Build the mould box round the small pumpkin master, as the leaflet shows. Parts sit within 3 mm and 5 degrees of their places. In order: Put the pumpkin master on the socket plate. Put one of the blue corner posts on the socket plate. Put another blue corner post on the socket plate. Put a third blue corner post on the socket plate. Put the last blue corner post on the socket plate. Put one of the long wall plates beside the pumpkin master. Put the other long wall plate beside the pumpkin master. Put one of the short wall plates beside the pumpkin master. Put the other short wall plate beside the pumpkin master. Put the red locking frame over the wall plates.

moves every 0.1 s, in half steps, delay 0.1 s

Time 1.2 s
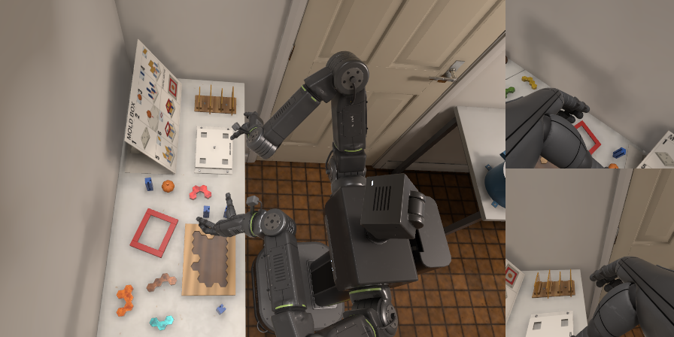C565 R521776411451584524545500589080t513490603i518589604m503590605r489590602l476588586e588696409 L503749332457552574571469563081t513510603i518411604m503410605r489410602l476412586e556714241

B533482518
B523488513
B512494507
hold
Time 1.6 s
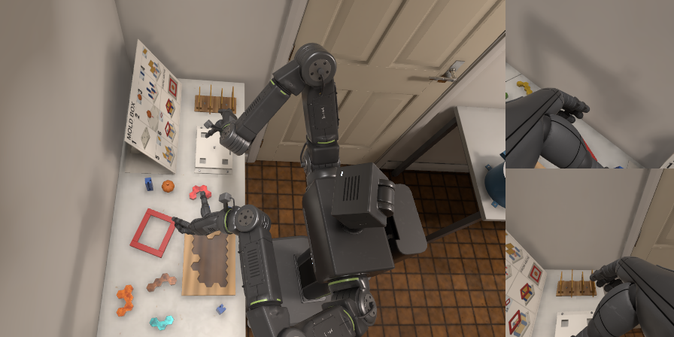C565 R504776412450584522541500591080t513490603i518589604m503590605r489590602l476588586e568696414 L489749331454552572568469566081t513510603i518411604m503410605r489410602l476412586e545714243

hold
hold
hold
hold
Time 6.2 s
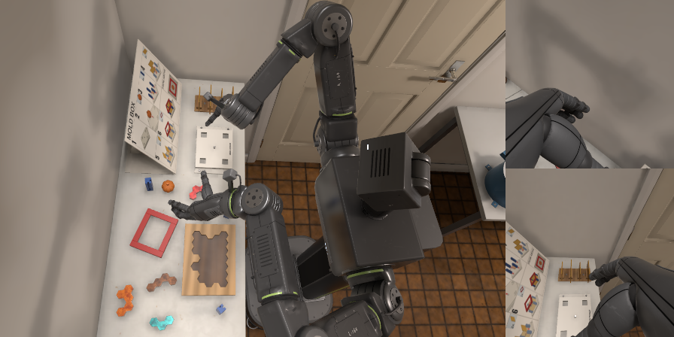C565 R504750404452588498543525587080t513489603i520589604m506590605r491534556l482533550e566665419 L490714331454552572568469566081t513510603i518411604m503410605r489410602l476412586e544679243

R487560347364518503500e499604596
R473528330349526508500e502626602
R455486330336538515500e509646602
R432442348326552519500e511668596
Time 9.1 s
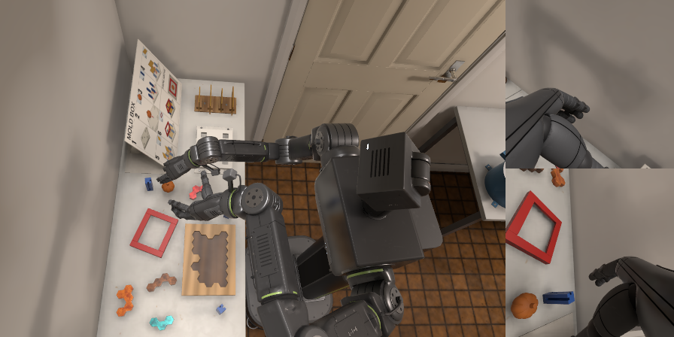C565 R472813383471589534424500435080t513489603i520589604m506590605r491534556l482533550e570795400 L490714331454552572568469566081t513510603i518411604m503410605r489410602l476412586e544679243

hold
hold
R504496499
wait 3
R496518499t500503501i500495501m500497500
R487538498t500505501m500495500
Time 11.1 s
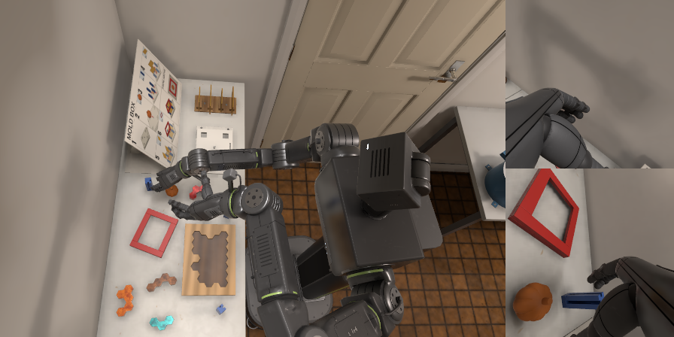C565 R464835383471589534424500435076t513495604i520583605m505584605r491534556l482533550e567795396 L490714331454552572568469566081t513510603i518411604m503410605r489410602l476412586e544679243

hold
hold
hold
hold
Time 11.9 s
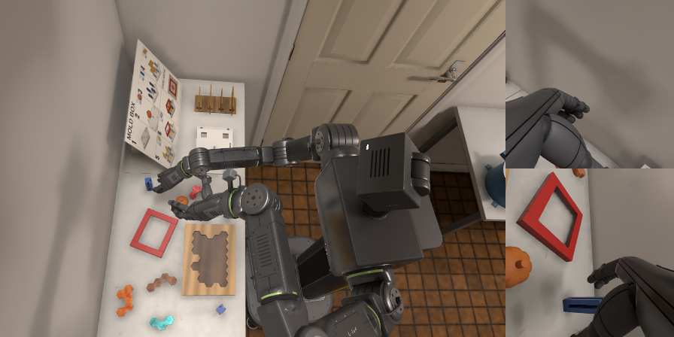C565 R466834382468589532430500429076t513495604i520583605m505584605r491534556l482533550e567795398 L490714331454552572568469566081t513510603i518411604m503410605r489410602l476412586e544679243

R535492470498448500500
R535490470498446500500
R535492470498446498500
R535492470500446498500
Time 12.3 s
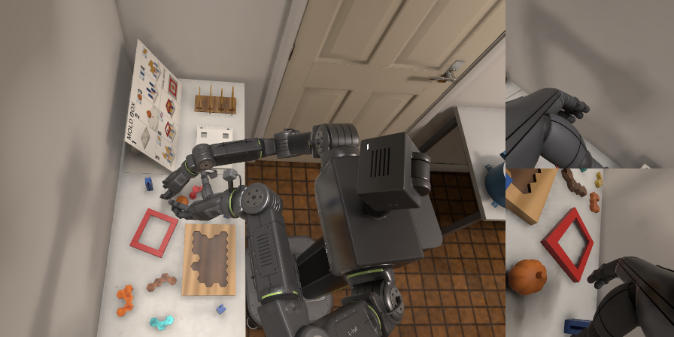C565 R471833377460589522452500412076t513495604i520583605m505584605r491534556l482533550e569792406 L490714331454552572568469566081t513510603i518411604m503410605r489410602l476412586e544679243

R535494470500446498500
R535496470498448498500
R531504473498454500500
R526514476498462500500
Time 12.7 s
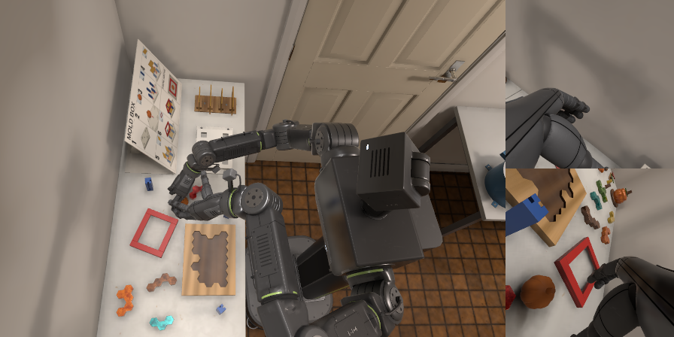C565 R476833373457589510478500402076t513495604i520583605m505584605r491534556l482533550e568788413 L490714331454552572568469566081t513510603i518411604m503410605r489410602l476412586e544679243

R517514484500474500500
hold
hold
hold
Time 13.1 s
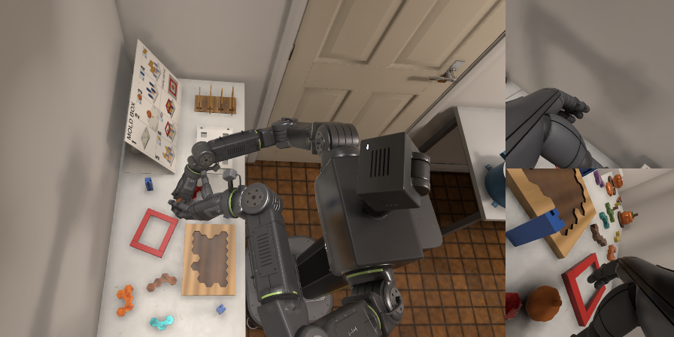C565 R478835370456589504492500400076t513495604i520583605m505584605r491534556l482533550e567787414 L490714331454552572568469566081t513510603i518411604m503410605r489410602l476412586e544679243

hold
R504498499
R504500499500502500500t500503500i500497500m500497500
R505516497500510500500t500505500i500495500m500495500
R505534495500518500500t500505500i500495500m500495500
R507550494500524500500t500505500i500495500m500495500
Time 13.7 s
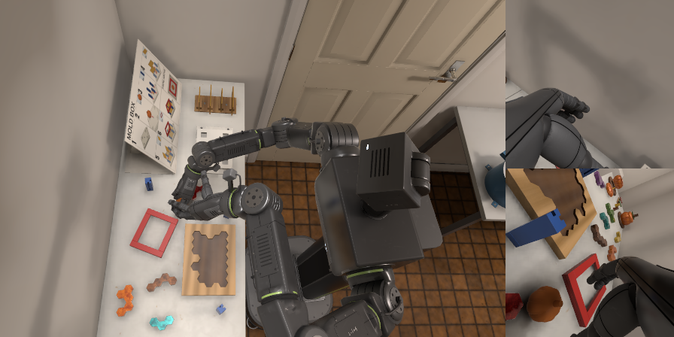C565 R478836370456590504491500400070t513498605i520580605m505581605r491534556l482533550e567787414 L490714331454552572568469566081t513510603i518411604m503410605r489410602l476412586e544679243

R509554494498528500500t500505500i500495500m500495500e523526463
R509554494498530500500t500505500i500495500m500495500
R509550494500528500500t500505500i500495500m500495500
R507542494500520500500t500505500i500495500m500495500
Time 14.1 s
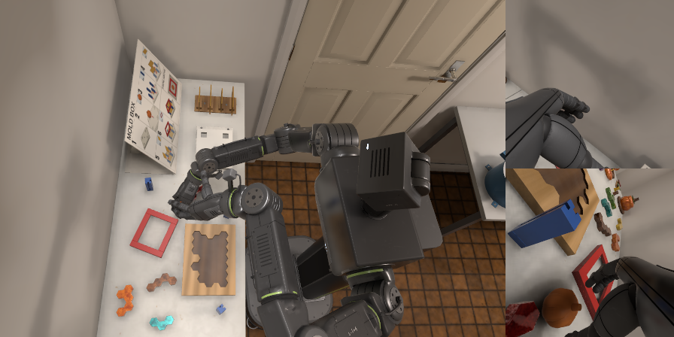C565 R479844370457590509477499403058t513504604i520574605m505575605r491534556l482533550e571791409 L490714331454552572568469566081t513510603i518411604m503410605r489410602l476412586e544679243

R505532497t500505500i500495500m500495500
R504520499500506500500t500504500i500495500m500495500
Rt500504500i500495500m500495500
Rt500504500i500495500m500495500
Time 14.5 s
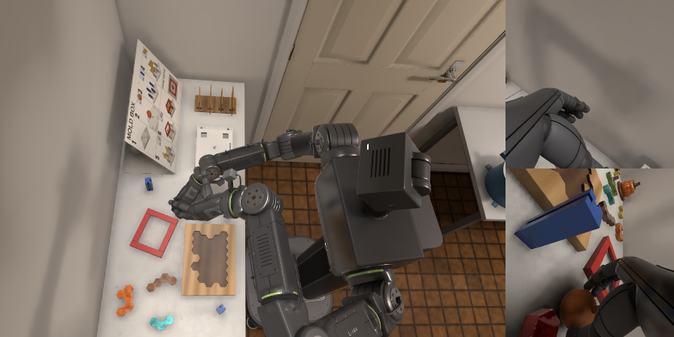C565 R480849370458590513469499405046t513509604i520568605m505569605r491534556l482533550e573793406 L490714331454552572568469566081t513510603i518411604m503410605r489410602l476412586e544679243

R502500498t500499500i500498500m500495500
Ri500501500m500495500
Rt500504500i500498500m500499500
Rt501514498i500494499m500497498r500500498l500500498
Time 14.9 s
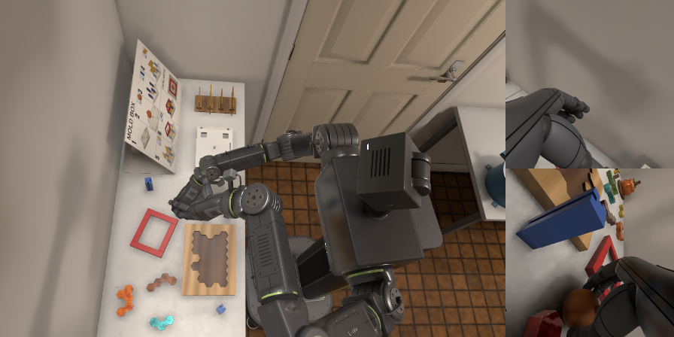C565 R480850369458590513468499405043t513509604i520566605m505563606r491534556l482533550e573793405 L490714331454552572568469566081t513510603i518411604m503410605r489410602l476412586e544679243

R502498500t502522496i499490498m500493497
R502492500t502522496i499489498m500491497r500500497l501500498
R502486500t501519497m500491498l501501498
R502476500t501515498i499491499m500493499r500500498
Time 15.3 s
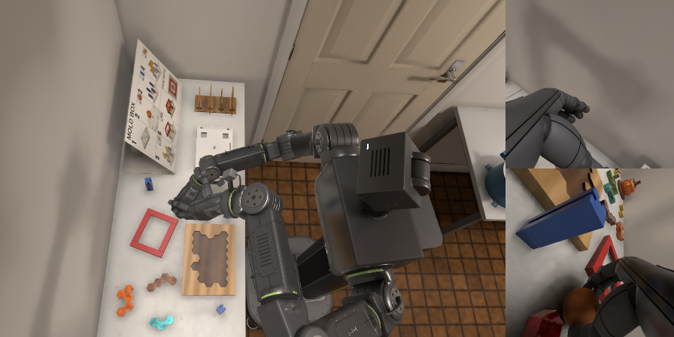C565 R480850370458590513468499405039t513513604i520565605m505564605r492534553l482533548e573793405 L490714331454552572568469566081t513510603i518411604m503410605r489410602l476412586e544679243

R504468501r500500498l500500498
R511460514500502500500r500500498l500500498
R519458535500506500500r500500498
R534460565500514500500t501517497m500492498r500500498l500500498
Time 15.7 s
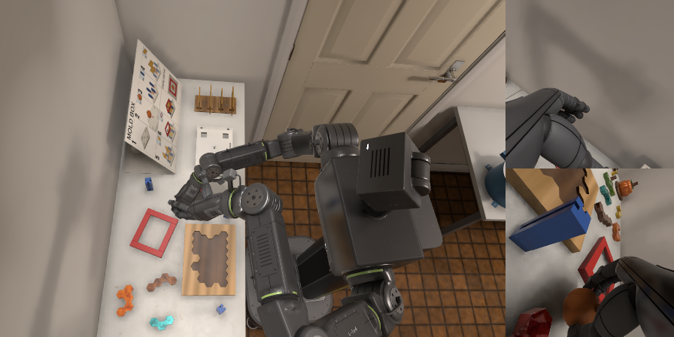C565 R480845371458590514468500405039t513512604i520565605m506564605r492534551l482533546e573792407 L490714331454552572568469566081t513510603i518411604m503410605r489410602l476412586e544679243

R547468590500520500500t501519497i499490499m499491498r500501498
R558474613500526500500t501521496i499488498m499490497r500501498l500501498e576476552
R562478624500530500500t501522496e582472551
R566480632500532500500m500490497r500501499e583468546
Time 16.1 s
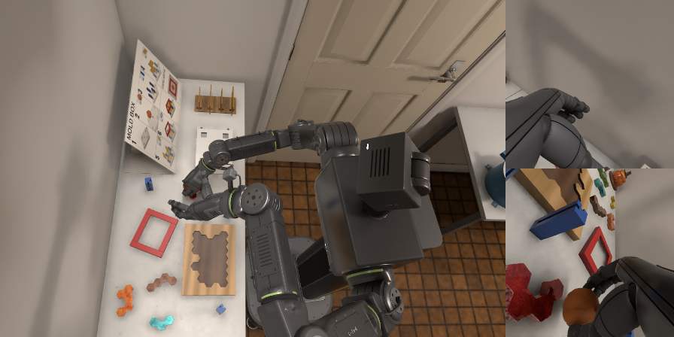C565 R487840385460590518458499409039t513512604i520565606m505563605r492535548l482534544e582789415 L490714331454552572568469566081t513510603i518411604m503410605r489410602l476412586e544679243

R566480634502532500500r500501499l500501499e583462544
R568482635502532500500e580460541
R566482634502532500500e575458536
R563486628502530500500e567462529
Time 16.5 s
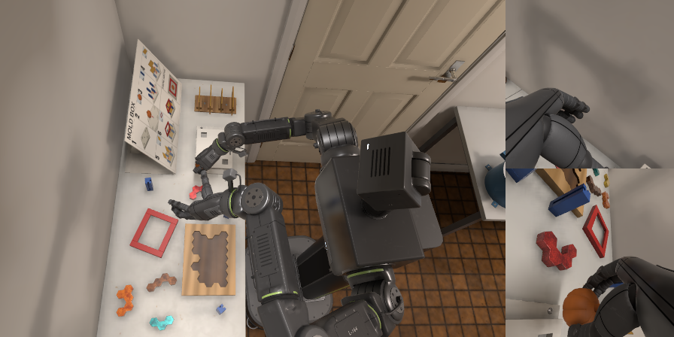C565 R497838406464590524443499418039t513512605i520565606m505563605r492536547l482535543e595784422 L490714331454552572568469566081t513510603i518411604m503410605r489410602l476412586e544679243

R556490615502528500500e557466521
R548502594502522500500e541476512
R537512570502516500500
R523514542
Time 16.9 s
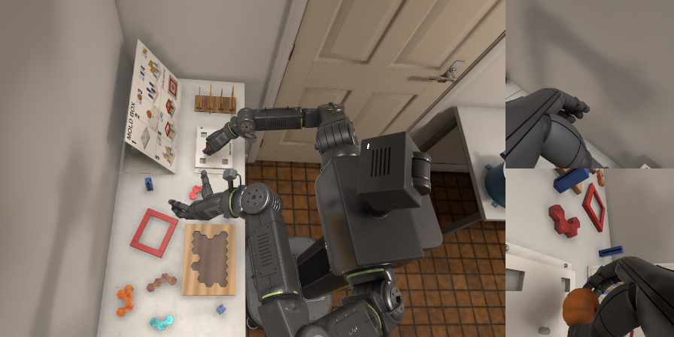C565 R505837423468590529433499426039t513512605i520565606m505563605r492536547l482535543e604778426 L490714331454552572568469566081t513510603i518411604m503410605r489410602l476412586e544679243

hold
hold
R504500501
hold
hold
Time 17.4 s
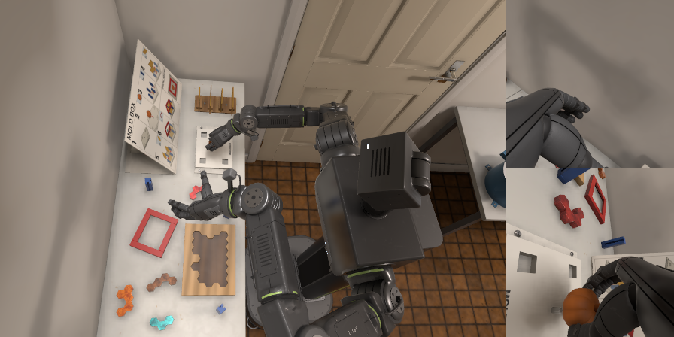C565 R507838427469590530431500428039t513512605i520565606m505563605r492536547l482535543e606777426 L490714331454552572568469566081t513510603i518411604m503410605r489410602l476412586e544679243

R502506502496498499500
R501514506493494495500
R501518506493494495500
R501520504
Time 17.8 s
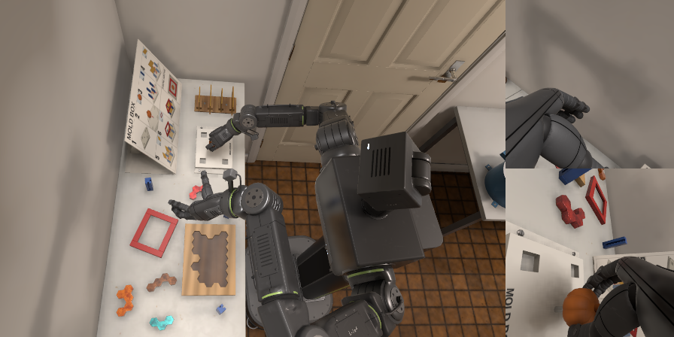C565 R507840428469591528432499427039t513512605i520565606m505563605r492536547l482535543e605777427 L490714331454552572568469566081t513510603i518411604m503410605r489410602l476412586e544679243

R502520500
R502522498t501515497i499491498m500494498
R502522498
R502520498
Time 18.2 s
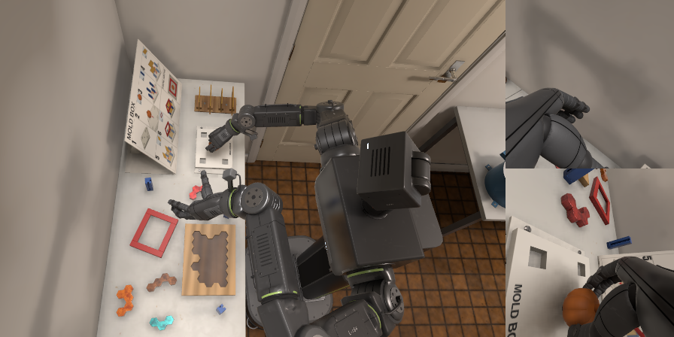C565 R507843428470592526433499426039t513512604i520564605m505563605r492536547l482535543e603777427 L490714331454552572568469566081t513510603i518411604m503410605r489410602l476412586e544679243

R502514498
hold
hold
Rt501518497i499491499m500493499
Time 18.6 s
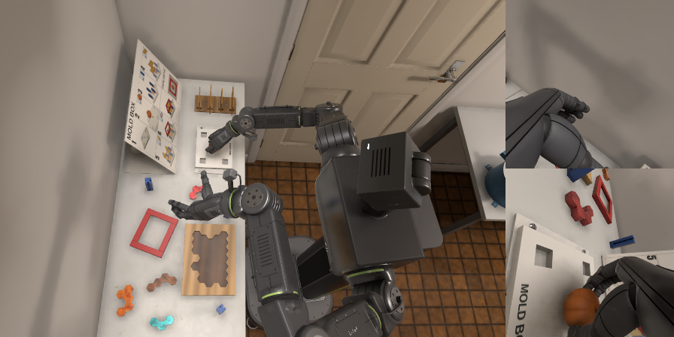C565 R507846428470592526433499426039t512512604i520564605m505563605r492536547l482535543e603778427 L490714331454552572568469566081t513510603i518411604m503410605r489410602l476412586e544679243

Rt501521496i499490498m500492498
R502500500t502523496i499489498m500491498
Rt501517498i499491499m500493499
Rt500506500i500497500m500498500
R502498500t500499500i500501500m500501500
Rt500499500i500501500m500501500
Rt500498500i500502500m500502500
Rt500498500i500502500m500502500
R502492498t500495500i500506500m500507500r500500501l500499501
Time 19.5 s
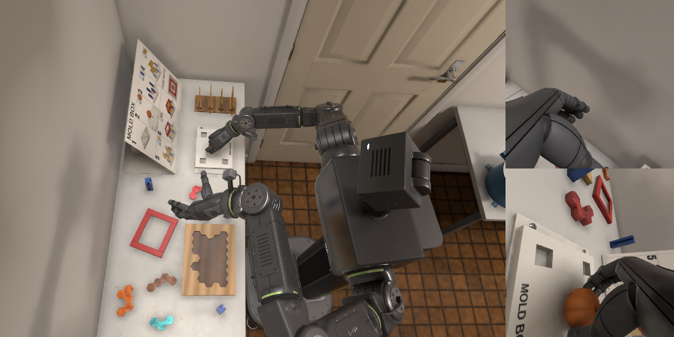C565 R507846428470592526433499426044t512509604i520567605m505565605r492536547l482535543e603778427 L490714331454552572568469566081t513510603i518411604m503410605r489410602l476412586e544679243

R502474498t501497500r500498503
R503452495r500499505l501498504
R503426483500496500500r500499503
R501410465500490500500r500500502l501499505
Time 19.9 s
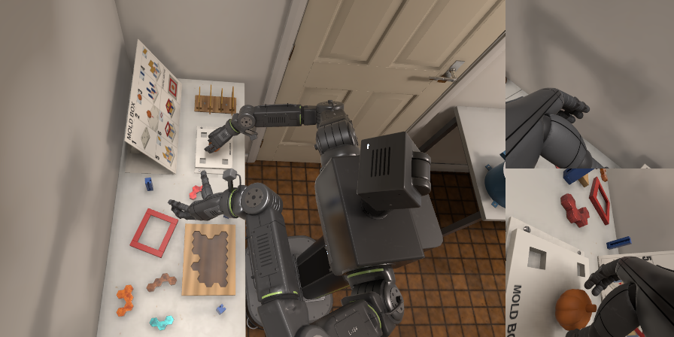C565 R507842428470592526433499426053t513506604i520572605m505572605r492534551l482533545e603777427 L490714331454552572568469566081t513510603i518411604m503410605r489410602l476412586e544679243

R499404437500478502500r500500502
R496406411500468502500
R496418389500462502500r500500502l500500501
R495432375500458502500r500500502l500500501
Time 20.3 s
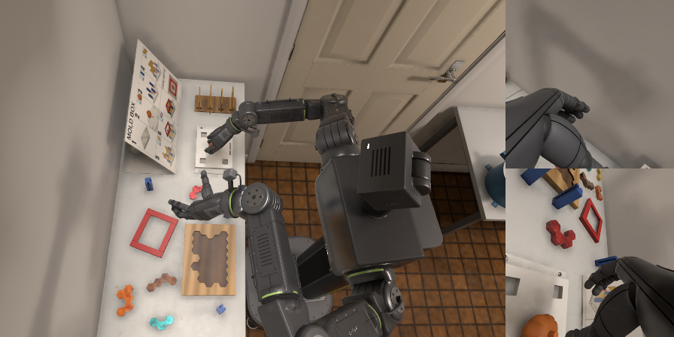C565 R506827418466591523441499419053t513506604i520572605m505572605r492534553l482533549e605772431 L490714331454552572568469566081t513510603i518411604m503410605r489410602l476412586e544679243

R495448364500458502500
R494462358500456502500
R493476355500456502500e440522496
R492490353500456500500e432532485
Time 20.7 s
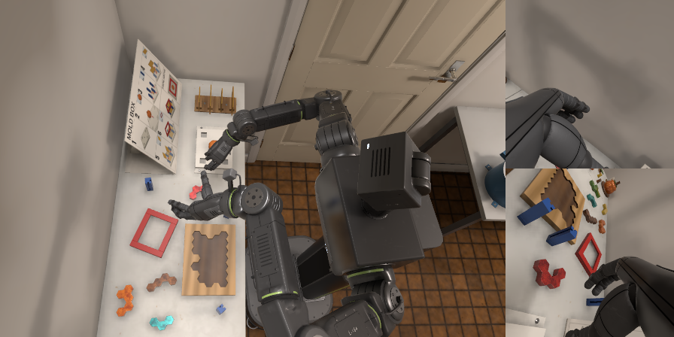C565 R505819398461591516461499408053t513506604i520572605m505572605r492534555l482533550e601771434 L490714331454552572568469566081t513510603i518411604m503410605r489410602l476412586e544679243

R493504355500456500500e427542474
R491516357500458502500
R491526367500460502500
R492530381500464502500
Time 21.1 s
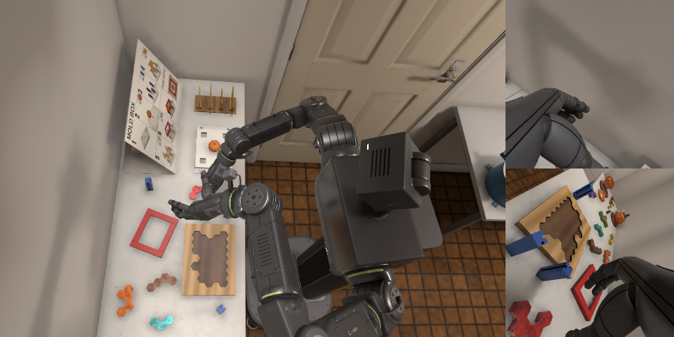C565 R503820376459591508482500402053t513506604i520572605m505572605r492534555l482533550e590777430 L490714331454552572568469566081t513510603i518411604m503410605r489410602l476412586e544679243

R495534405498470502500
R498536429498478500500
R499526455
R501516477
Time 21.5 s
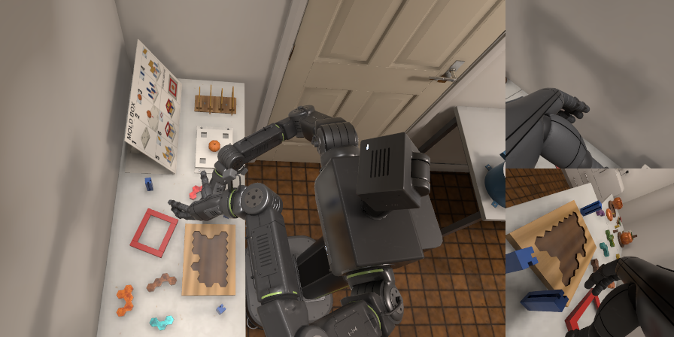C565 R502826361458591501497500400053t513506604i520572605m505572605r492534555l482533550e582783424 L490714331454552572568469566081t513510603i518411604m503410605r489410602l476412586e544679243

hold
hold
hold
R502498498
hold
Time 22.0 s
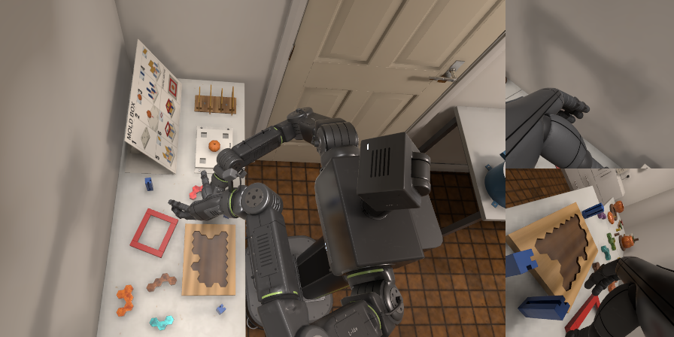C565 R502827360458591500499500400053t513506604i520572605m505572605r492534555l482533550e581784422 L490714331454552572568469566081t513510603i518411604m503410605r489410602l476412586e544679243

hold
R504518497t500505500i500495500m500495500
R504536497500498500500
R504550497t500505500i500495500m500495500
R502552498t500505500i500495500m500495500
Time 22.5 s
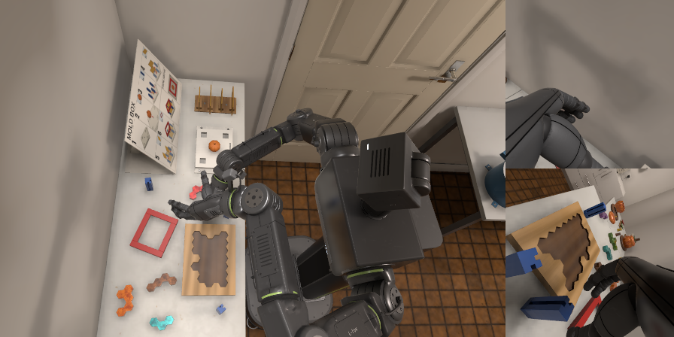C565 R502830360458591500499500400045t513510604i520568605m505568605r492534555l482533550e581784422 L490714331454552572568469566081t513510603i518411604m503410605r489410602l476412586e544679243

R502544498i500495500m500495500e505512483
R502534500t500504500i500495500m500495500
R504522499t500504500i500495500m500495500
R504512499502500502500t500504500i500495500m500495500
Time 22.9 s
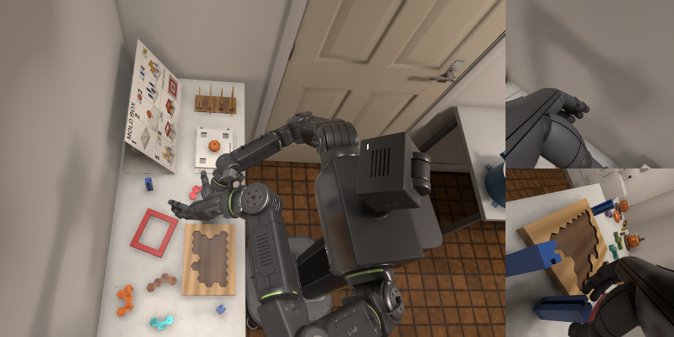C565 R502837360458591500499499400034t513515605i520562605m505562605r492534555l482533550e581786420 L490714331454552572568469566081t513510603i518411604m503410605r489410602l476412586e544679243

Rt500504500i500495500m500495500
Rt500504500i500494500m500495500
R502498498500500500500t500505500i500494500m500495500
Rt500505500i500494500m500495500
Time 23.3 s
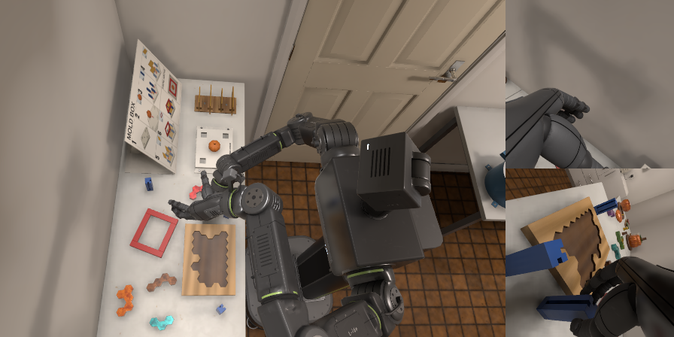C565 R502838360457590500499500400023t513519605i520555606m505555605r492534555l482533550e582786419 L490714331454552572568469566081t513510603i518411604m503410605r489410602l476412586e544679243

Rt500505500i500494500m500495500
Rt500501500i500498500m500499500
R502492500t500510497i499495498m500496498l500500499
R502486500t501519494i498492496m500493496r500500497l500500498
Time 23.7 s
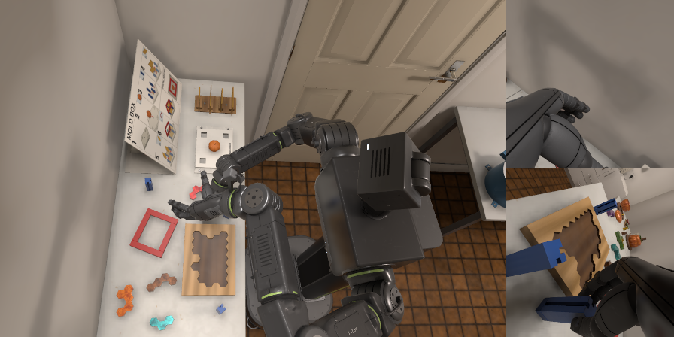C565 R502838359457590500499500400019t513520605i520552606m505553606r492534555l482533550e582786419 L490714331454552572568469566081t513510603i518411604m503410605r489410602l476412586e544679243

R502476500t502524492i498489496m500490495
R504468501l501500498
R507460515500504500500i499488496m499489495r500500498l501501498
R509454533500510500500r500500498
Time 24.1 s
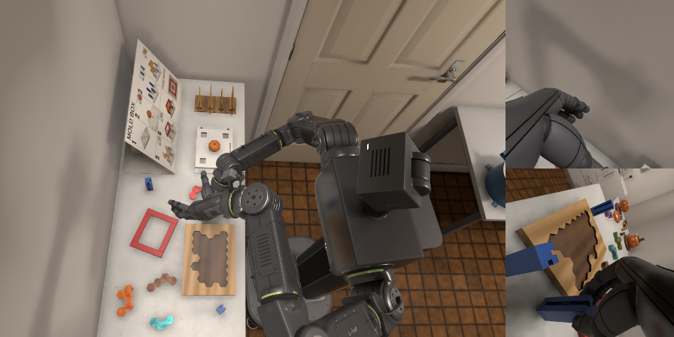C565 R502835360457591500499500400017t513523604i520552606m506552605r492534552l482533547e582786420 L490714331454552572568469566081t513510603i518411604m503410605r489410602l476412586e544679243

R515454562500520500500r500500498l500500498
R520456588500530500500e554464544
R525458611500540500500t503523492r500500498l500500498e570456545
R526460625500546500500e580454541
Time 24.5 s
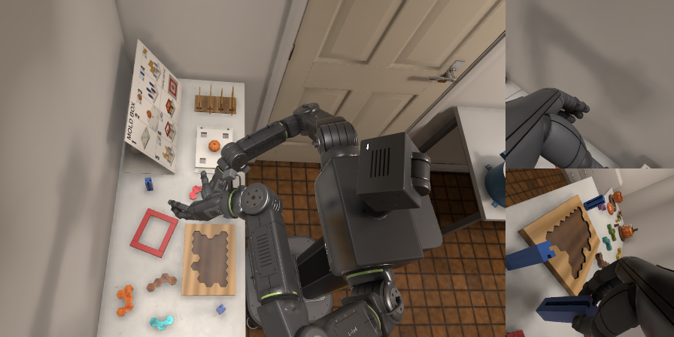C565 R504828370458591505488500401017t513522604i521551605m505552605r492534550l482533545e586781426 L490714331454552572568469566081t513510603i518411604m503410605r489410602l476412586e544679243

R527462633500550500500e584450534
R528462637502550502500m500490496r499501498l500501499e585452526
R526462640502552502500e583458516
R526464640502550500500e579464506
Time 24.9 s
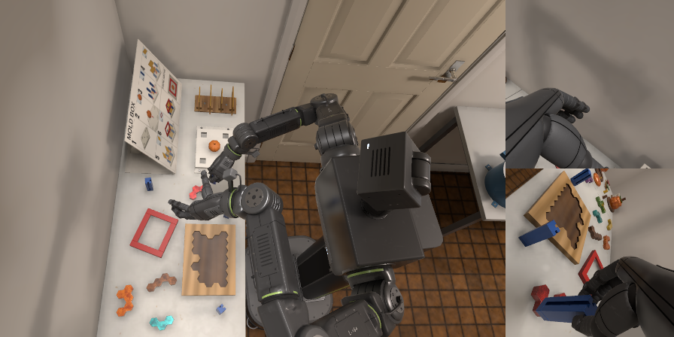C565 R508822390460591515464499407016t513523604i521551605m505552605r492535548l482534544e599774432 L490714331454552572568469566081t513510603i518411604m503410605r489410602l476412586e544679243

R526466640502550500500
R528472635502548500500
R525478622502544500500
R524486607502542500500
